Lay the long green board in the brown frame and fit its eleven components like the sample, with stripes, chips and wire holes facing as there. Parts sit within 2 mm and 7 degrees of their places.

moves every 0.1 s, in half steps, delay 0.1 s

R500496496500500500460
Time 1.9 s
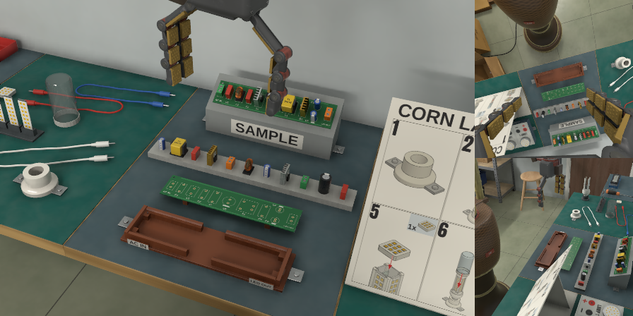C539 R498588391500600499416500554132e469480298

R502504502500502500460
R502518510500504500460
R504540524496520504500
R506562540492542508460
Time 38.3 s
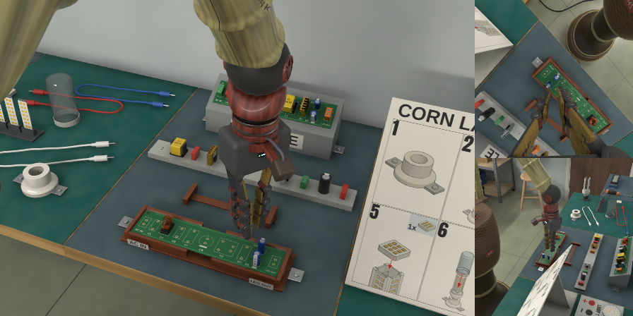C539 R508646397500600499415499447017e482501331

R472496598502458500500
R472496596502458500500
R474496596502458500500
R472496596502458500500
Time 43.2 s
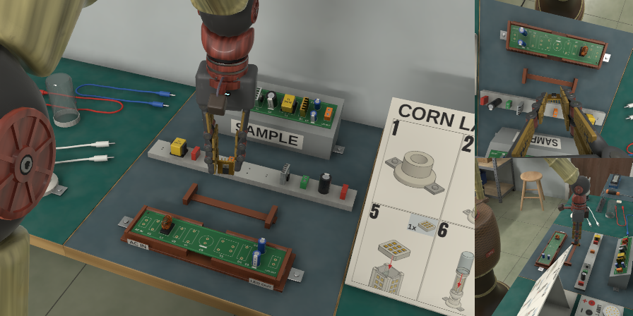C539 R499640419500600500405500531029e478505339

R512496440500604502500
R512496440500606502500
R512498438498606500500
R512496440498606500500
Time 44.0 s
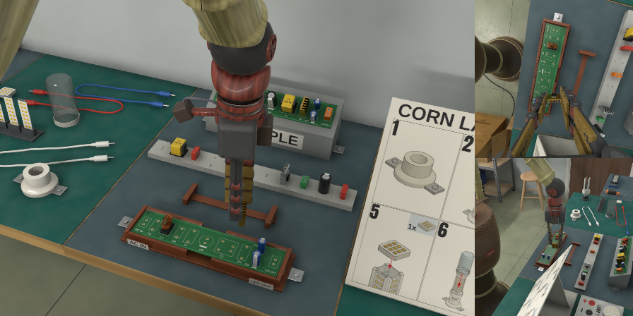C539 R504642392500600501525500597029e480496324

R508530462498522500500e512506512
R502530482e508514520
R500524494e506516518
R500508498e504510512
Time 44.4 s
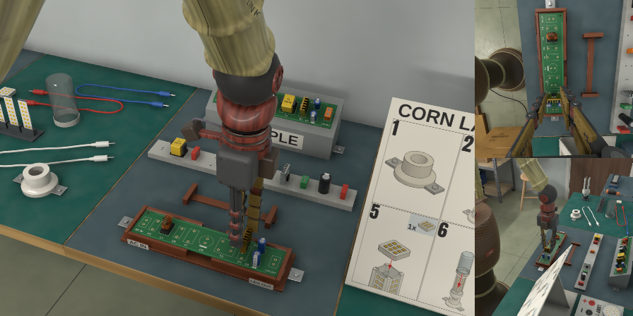C539 R505648388500600499534501594029e481498326

Re502504506
R500496496502500500500
hold
hold
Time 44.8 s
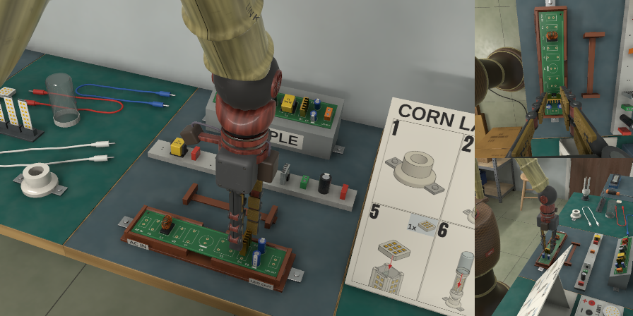C539 R505649388500600500534500594029e481498326

hold
hold
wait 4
R502498496
R502500496
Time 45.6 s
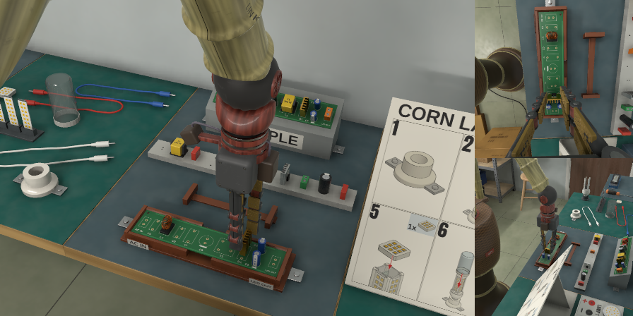C539 R505649388500600500534500594029e482498326

R500502496
R500502498
R500502498
R500502498
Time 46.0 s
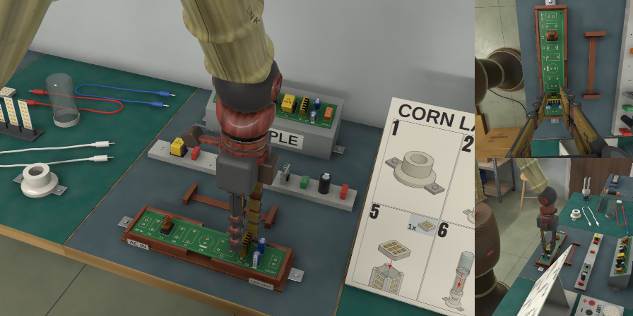C539 R505650388500600500534500594029e482498326

R500504496
R500504496
R502502498
hold
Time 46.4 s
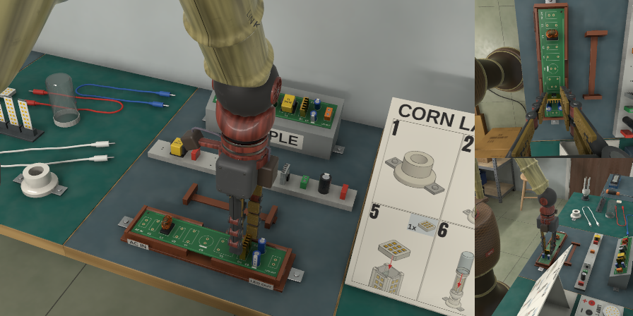C539 R505651387500600500534500594029e482499327

R500498498
hold
hold
R500498496500500500510
R500498496500500500506
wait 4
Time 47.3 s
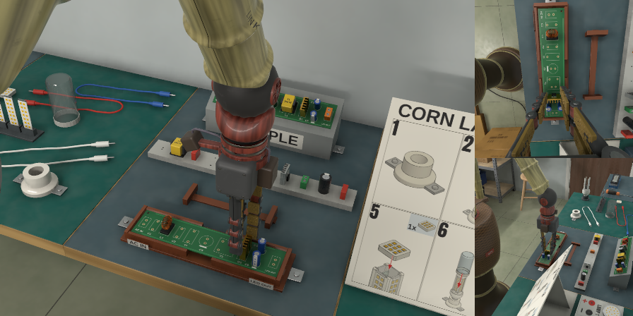C539 R505651387500600500534500594029e482499327

hold
hold
hold
hold
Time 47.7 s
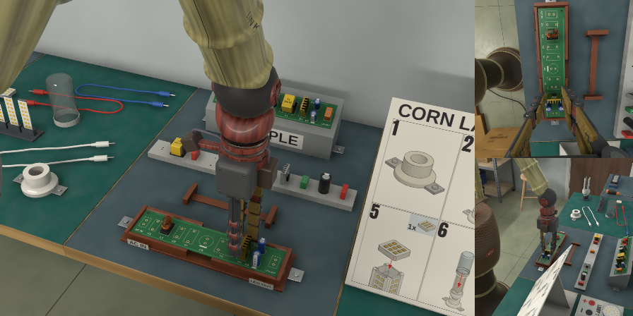C539 R505651387500600500534500594035e482499327

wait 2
R502482498
R504468500
R514462510
R528468524
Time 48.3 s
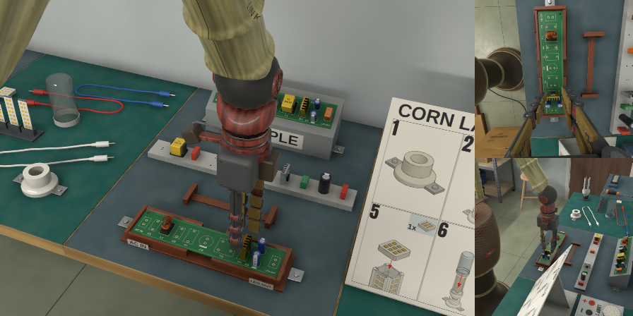C539 R506647388500600500534500594035e482497325

R550478546
R566488564500500500494
R574496572
R576498572
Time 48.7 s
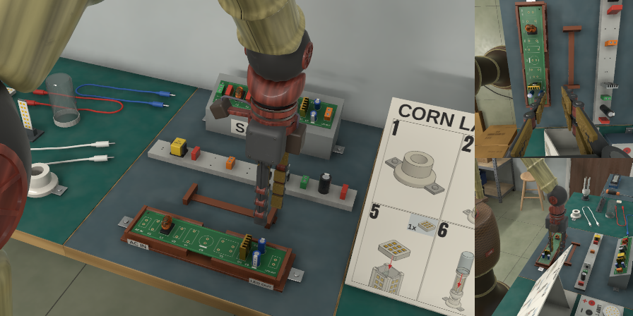C539 R519644402499600500534501594035e488502332

R574496570
R574494570
R572496568
R570500566
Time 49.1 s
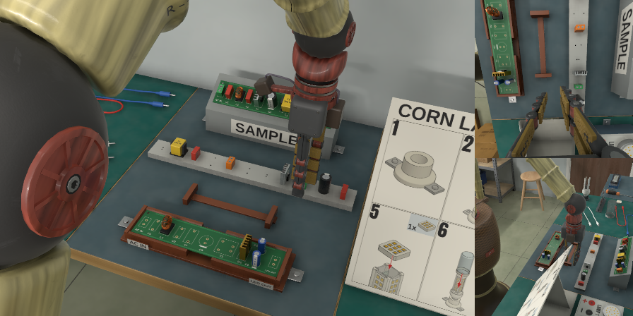C539 R535644418499600499534501594029e497512342

R560506554
R544514540
R522516520
R506516504
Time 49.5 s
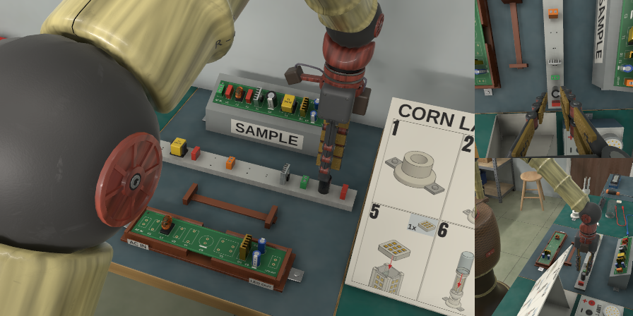C539 R545647427499600499534501594029e502522349

R500506496
hold
R500496496500502500500
hold
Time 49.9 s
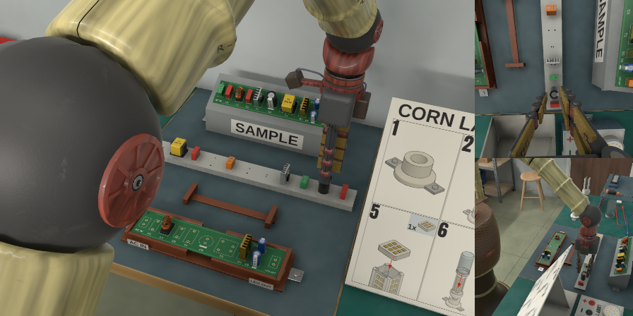C539 R545648427500600500535500594029e503522349

R500498498500500500500
hold
hold
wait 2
R500506498
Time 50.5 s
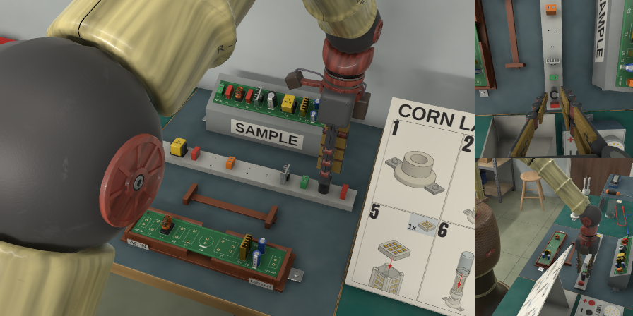C539 R545649427500600500535500594029e503522349

R500514498
R500516498
R500512498
R500506496
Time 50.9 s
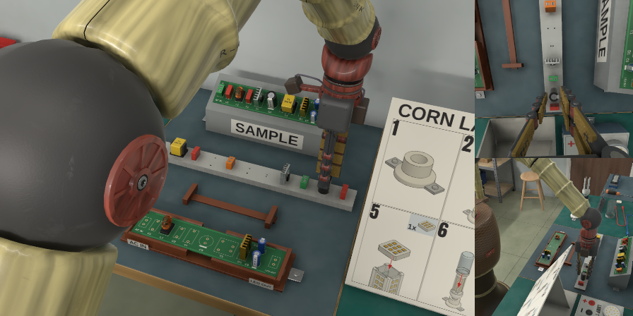C539 R545652428500600500535501594029e503524350

hold
hold
R500496496500500500487
hold
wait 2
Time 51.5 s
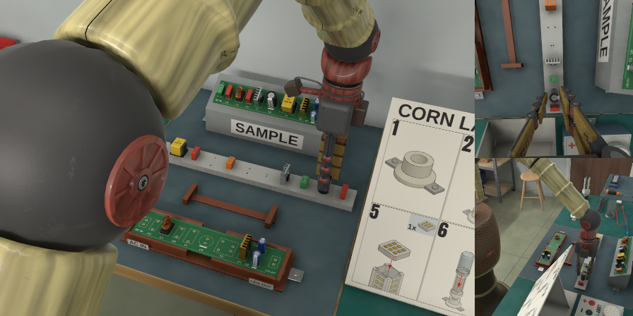C539 R545653427500600499535501594029e503524350

hold
hold
hold
hold
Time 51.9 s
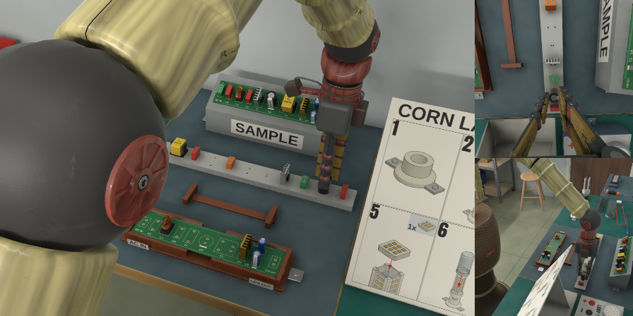C539 R545653427500600499535501594020e503524350

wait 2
R500486498
R500472496500498500500
R492450492500494500500
R480436486500484500500
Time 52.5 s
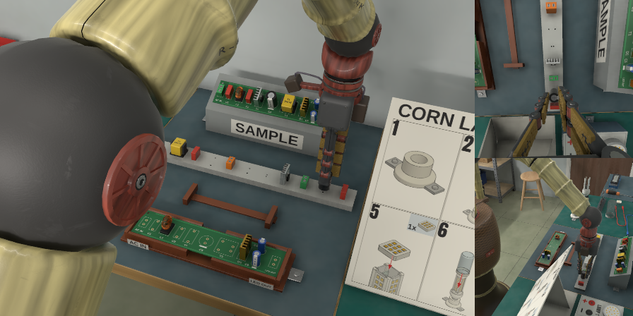C539 R544648427500600499533501594020e502521349

R462446474500452500500
R446468462500418500500
R442486460500400500500
R446492464498396500500
